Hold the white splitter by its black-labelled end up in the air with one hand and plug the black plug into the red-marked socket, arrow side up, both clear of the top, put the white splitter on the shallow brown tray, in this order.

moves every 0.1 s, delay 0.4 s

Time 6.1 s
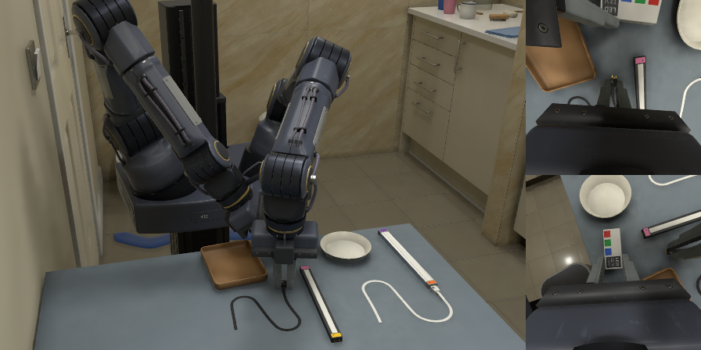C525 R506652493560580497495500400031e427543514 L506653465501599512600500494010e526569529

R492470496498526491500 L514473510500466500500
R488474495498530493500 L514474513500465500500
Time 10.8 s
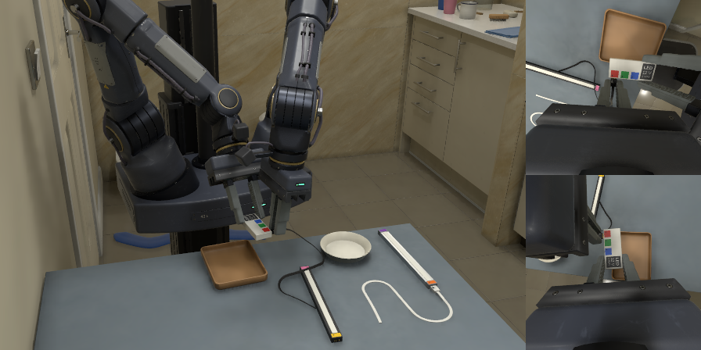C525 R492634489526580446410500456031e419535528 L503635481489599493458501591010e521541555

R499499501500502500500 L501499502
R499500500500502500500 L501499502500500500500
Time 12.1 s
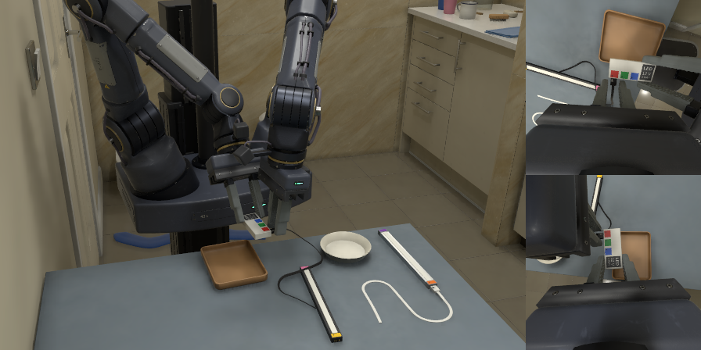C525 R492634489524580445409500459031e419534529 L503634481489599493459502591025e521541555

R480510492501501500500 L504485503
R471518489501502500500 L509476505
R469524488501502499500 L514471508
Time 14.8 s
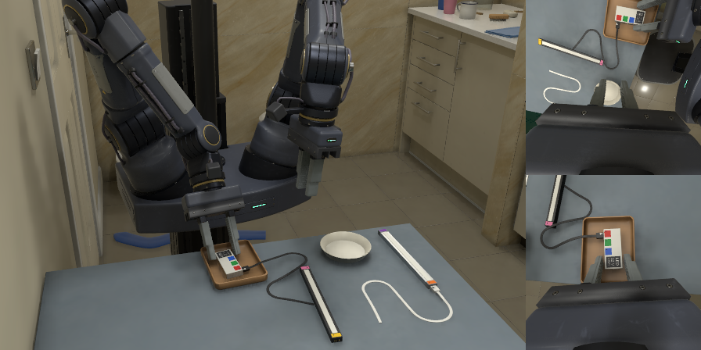C525 R479651484523581445407501462041e421539520 L517617487489599493459502591026e528536566

R499460504
R498455507
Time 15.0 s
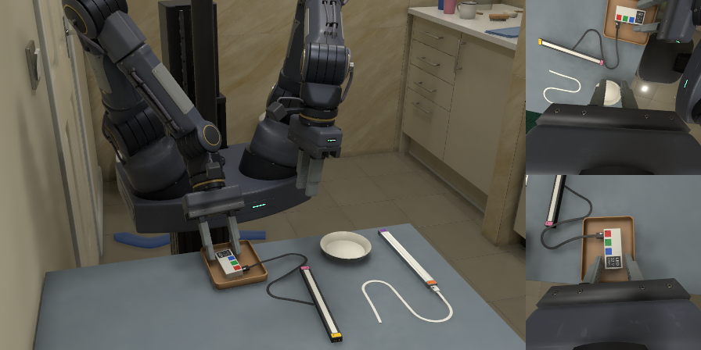C525 R479651484523581445407501462041e421539520 L517617487489599493459502591026e528536566

R498459508
R497471506 L500499501
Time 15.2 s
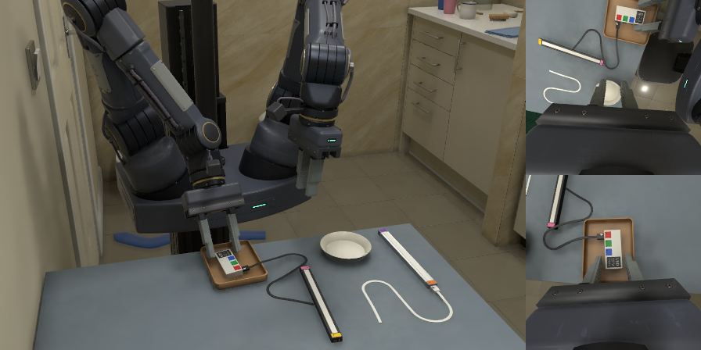C525 R479648484523581445407501462041e420538522 L517617487489599493459502591026e528536566

R499486504
hold
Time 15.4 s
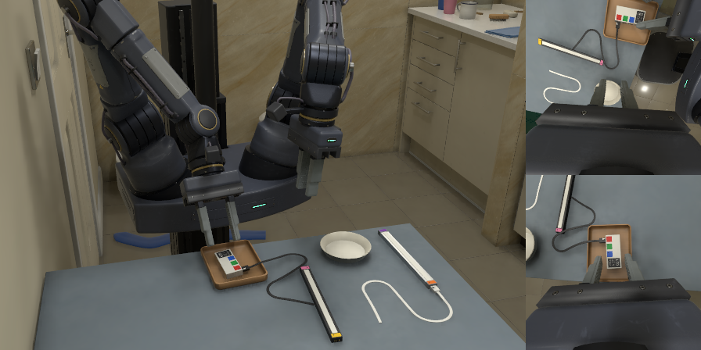C525 R479640484523580445407501462041e415535529 L517617487489599493459502591026e528536566

hold
hold
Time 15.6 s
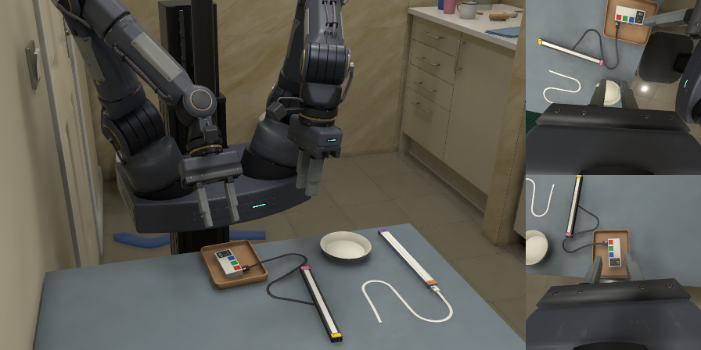C525 R478630486523580445407501462041e407532538 L517617487489599493459502591026e528536566

R500499501
hold
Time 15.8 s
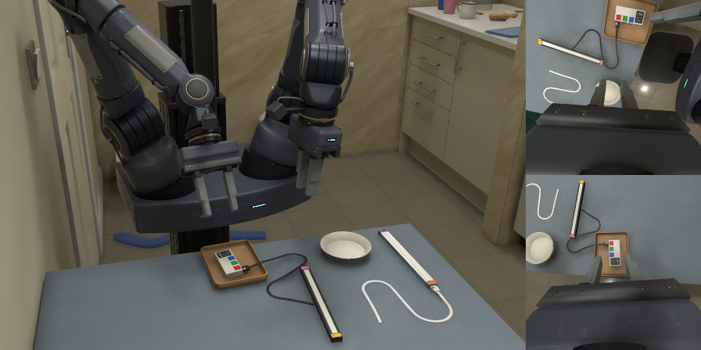C525 R478628487523580445407501462041e406532539 L517617487489599493459502591026e528536566

hold
hold
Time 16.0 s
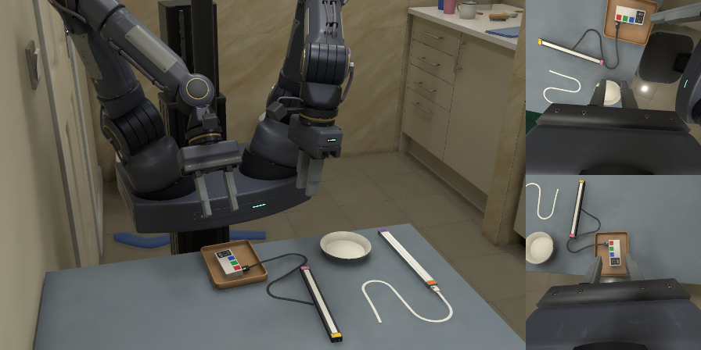C525 R478628487523581445407501462041e406532539 L517617487489599493459502591026e528536566

hold
hold
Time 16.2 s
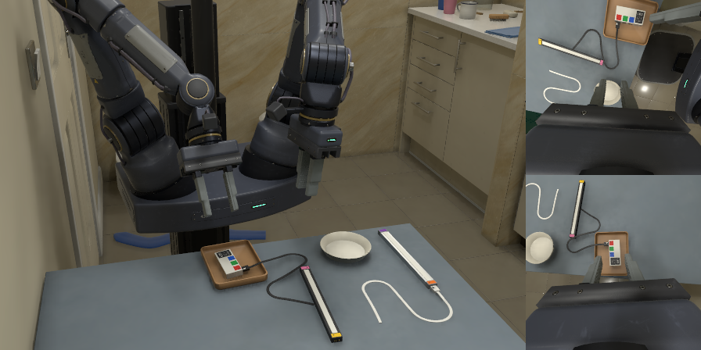C525 R478628487523581445407501462041e406532539 L517617487489599493459502591026e528536566

hold
hold
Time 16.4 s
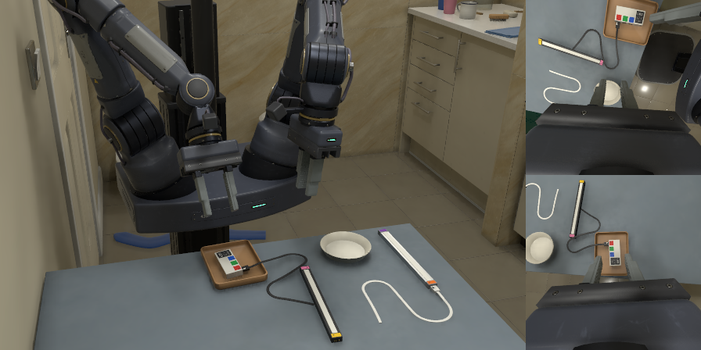C525 R478628487523581445407501462041e406532539 L517617487489599493459502591026e528536566

hold
hold
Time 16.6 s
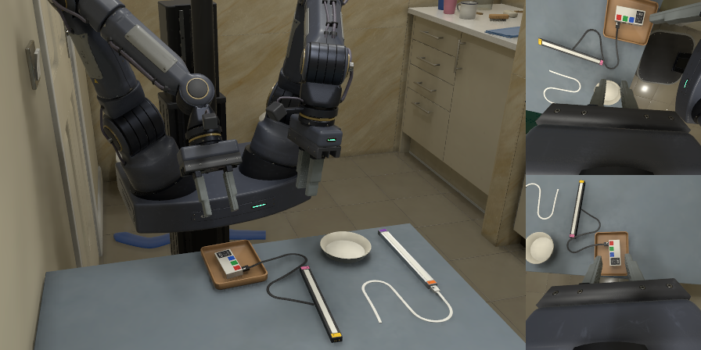C525 R478628487523581445407501462041e406532539 L517617487489599493459502591026e528536566

done
